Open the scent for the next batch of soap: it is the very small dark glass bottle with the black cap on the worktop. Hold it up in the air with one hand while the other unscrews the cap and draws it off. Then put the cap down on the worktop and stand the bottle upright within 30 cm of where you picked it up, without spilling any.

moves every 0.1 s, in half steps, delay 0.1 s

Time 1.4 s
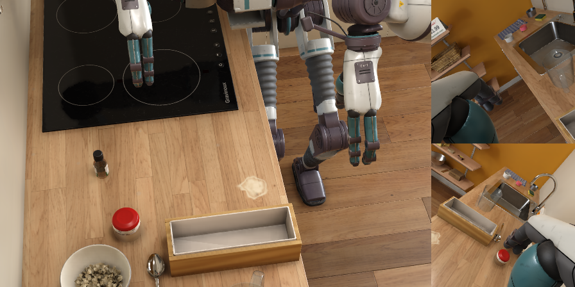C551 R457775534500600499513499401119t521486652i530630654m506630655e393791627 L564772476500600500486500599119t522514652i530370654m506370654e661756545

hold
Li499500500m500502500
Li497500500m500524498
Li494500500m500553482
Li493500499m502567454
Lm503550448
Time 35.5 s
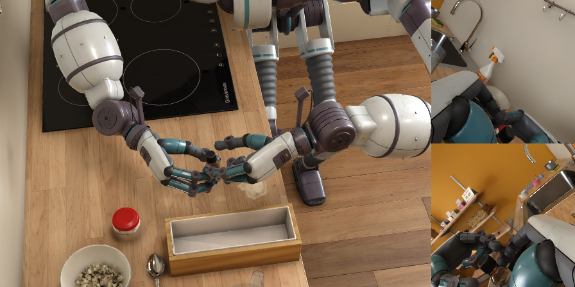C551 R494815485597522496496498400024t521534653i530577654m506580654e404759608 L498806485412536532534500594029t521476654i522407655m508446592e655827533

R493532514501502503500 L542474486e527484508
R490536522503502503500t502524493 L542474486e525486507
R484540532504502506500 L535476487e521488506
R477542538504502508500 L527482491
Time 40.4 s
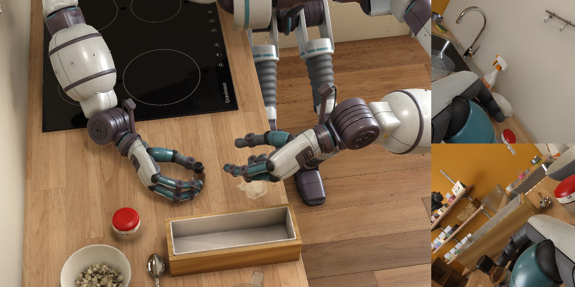C551 R484845501597524493493500400027t522535653i530582654m506583654e398770616 L509798481412536532535500594029t521476654i522407655m508446592e662824534

Rt502520494i499487496m501493498
Rt502521494i499485496m501492498
Rt502521494
Ri500485496m500492497
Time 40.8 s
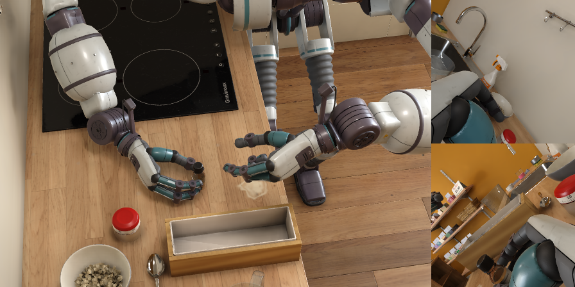C551 R484845501597524493493500400025t522536653i529582654m506582654e398770616 L509798481412536532535500594029t521476654i522407655m508446592e662824534

hold
hold
R501486498
R503472497500502500500
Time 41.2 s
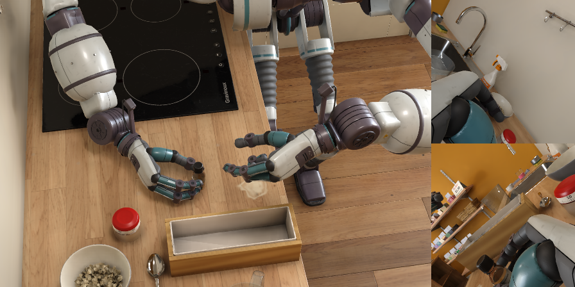C551 R484845501597524493493500400025t522536653i530581654m506582654e398770616 L509799480412536532535500594029t521476654i522407655m508446592e662824534

R505454493
R508442490500502500500
R513432481500504500500
R519428473499504497500
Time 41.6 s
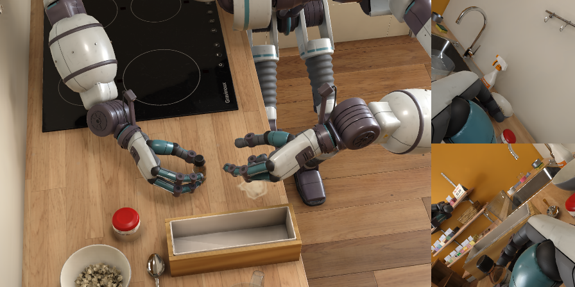C551 R486832499597524491491500400025t522536653i530581654m506582654e401763618 L509798481412536532535500594029t521476654i522407655m508446592e662824534

R521430465499504497500
R523440462499506497500 L498502499
R525452462 L490508503
R523462466498504499500 L480514508
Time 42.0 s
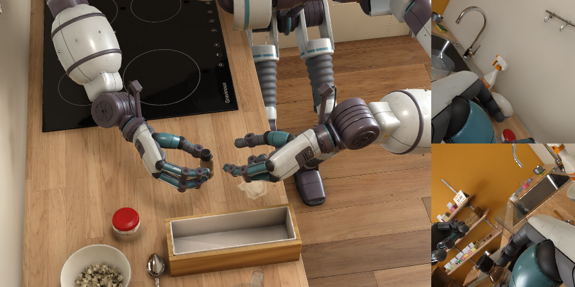C551 R491819491597523488488499401025t522536653i530581654m506582654e402761617 L509799481412536532534500594029t521476654i522407655m508446592e661824534

R519472471498504499500 L471518510
R515480478 L468522512
R507488486 L471520510
L478516509
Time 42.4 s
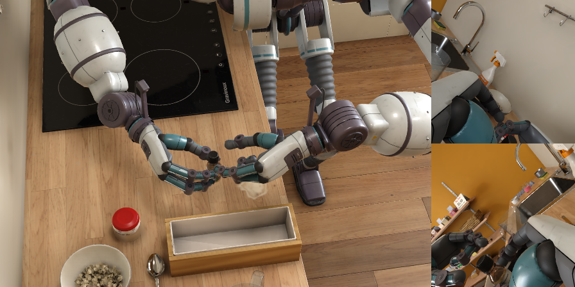C551 R494815486597523487487499401025t522536653i530581654m506582654e401763614 L502803483412536532535500594029t521476654i522407655m508446592e658826533

R500500500500502500500
L497502503
hold
hold
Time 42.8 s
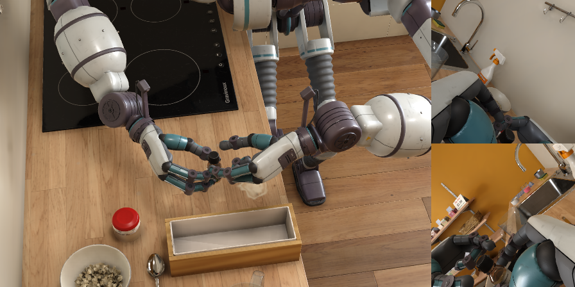C551 R494815486596523486486499401025t522536653i530581654m506582654e401763614 L501804484412536532534500594029t521476654i522407655m508446592e657826533

L495504502t500497500i500503500
L490506505t500494500i501506500
L487506506
L490504503t500494500i501506500
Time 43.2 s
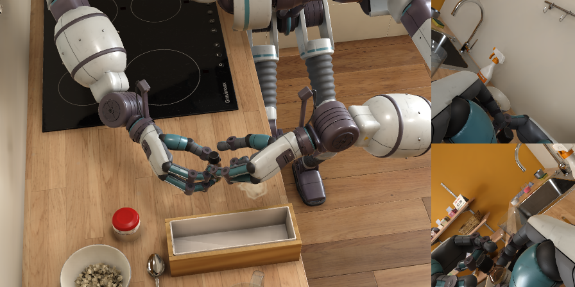C551 R494815486596523486486499401025t522536653i530581654m506582654e401763614 L499805484412536532535500594022t521471654i522412655m508446592e656827533

Lt500499500i500502500
L500502500t500495499i500505499m500500499
Lt500499500i500502500m500500501
Lt500496500i500505500
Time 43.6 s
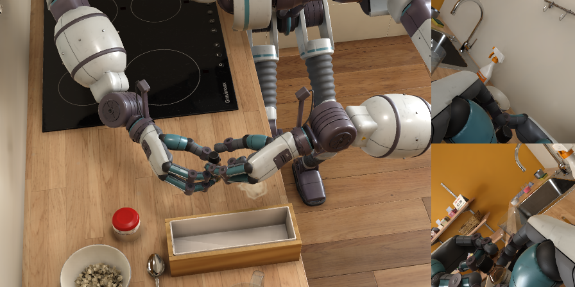C551 R494815486596523486486499401025t522536653i530581654m506582654e401763614 L499806485412536532535500594017t522468653i523415655m508446592e655827533

Lt500496500m500500501
Lt500495500i501505500
Lt500497499
Lt500493498i501508498m500500497
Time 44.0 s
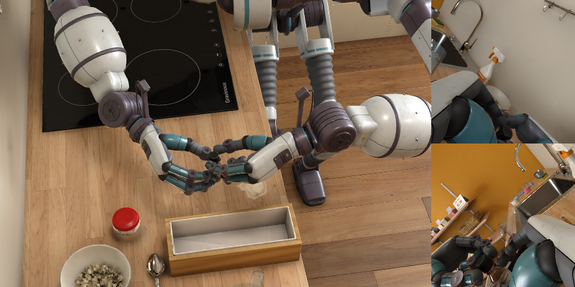C551 R494815486596523486486499401025t522536653i530581654m506582654e401763614 L499806485412536532535500594009t522463653i524420655m508446593e656827533

Lt500501500i500502500m501500500
Lt500499500i500502500
Lt501494499i501506499m500500499
Lt501488497i502512497m500501496
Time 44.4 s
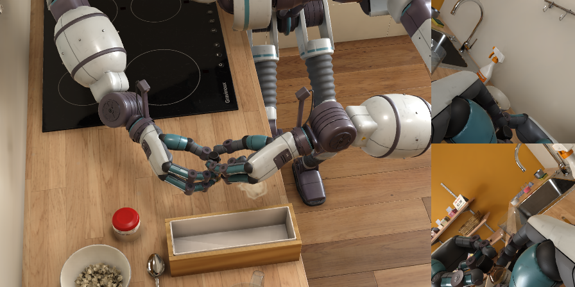C551 R494815486596523486486499401025t522536653i530581654m506582654e401763614 L499806485412536532534500594009t522463653i523421655m509446593e656827533

Lt501487496i502513496
Lt501486496i502513496m500500496
Lm500500496
Lm500500496
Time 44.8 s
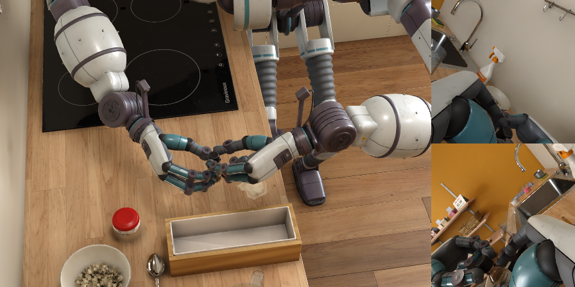C551 R494815486596523486486499401025t522536653i530581654m506582654e401763614 L499806485412536532534500594006t522461653i524423655m509446588e656827533

Lm500500496
Rt503526492i499482495m500491497 Lt501483495i502516495m500500496
Rt504534488i499477492m500488496 Lt503472490i505528489
Rt504535486i499476491m501488495 Lt504464486i506535485m500499497
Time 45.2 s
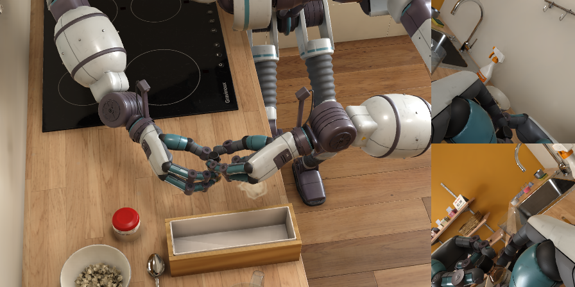C551 R494815486596523486486499401025t522536653i529581654m505581654e401764614 L499806485412536532534500594005t521461653i524423655m509446582e656827533

Rt505536486i500475491m501487495 Lt504464485i506535484
L499498502500498500500t504464485i504535484m500499498
Rt505536486 L499500504500486500500m500499498
L499502508500474500500t505464485e509494503
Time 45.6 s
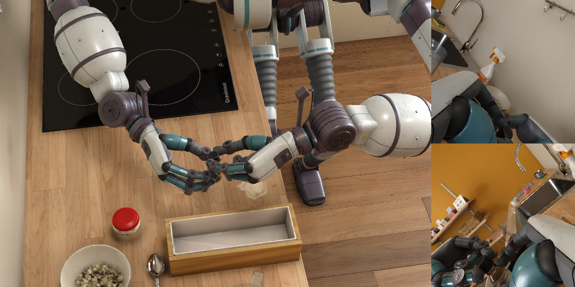C551 R494815486596523486486499401024t521536653i530581654m506581654e401764615 L499806485411536529531500595005t521460653i524424655m509445580e656827533

L500502511500466500500e501506503
L498500510500464500500
L497502508500464500500
L498502506498464499500
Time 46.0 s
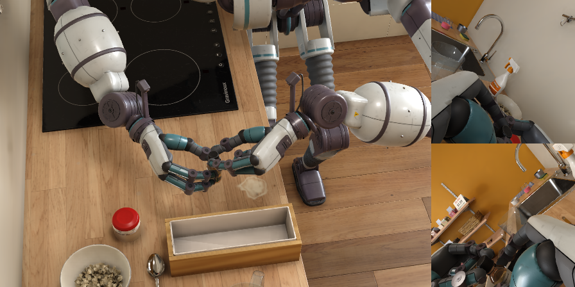C551 R494815486596523486486499401024t520537652i530581655m506582655e401763614 L499806486407536506507499600004t519459652i524423655m509444579e655830533

L498502506498464499500e464524493
L497500508500466500500t508467487i506537483
Rt507534487m500484493 L499500504500476500500
hold
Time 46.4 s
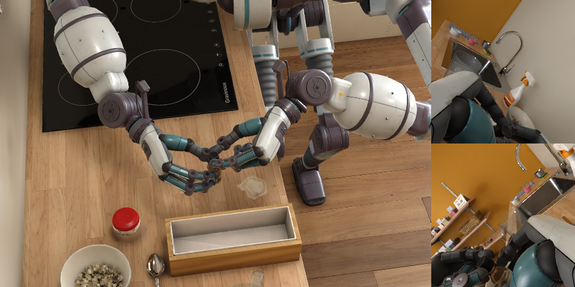C551 R494815486596523487487499401024t519538652i530582655m506584655e401763614 L499805486407536488487499599004t518458651i524422655m509444579e650834532

hold
hold
L499502502498484499500t510468487
Rt509533488i499473490m501482493 L496502505498470499500e455504490
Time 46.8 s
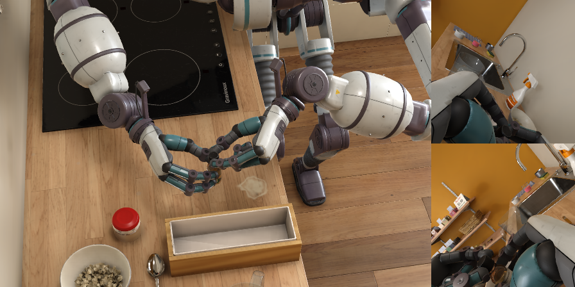C551 R494815486596523487487499401024t519538652i530582655m505584655e401763614 L499805486408536485484500599004t518458652i524422655m509444579e648834532

L493502506500462500500
L494500504500460500500e438494483
L495502507498460499500t511469488i506538482
L493502506499464497500
